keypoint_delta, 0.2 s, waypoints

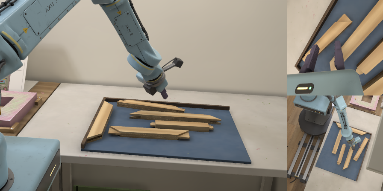R 88 399 1144, 38 76 53, 70 15 -70, 40. Camera 483, 2 33 94, 100 -5 0

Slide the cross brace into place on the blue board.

R505501502526502491518498472
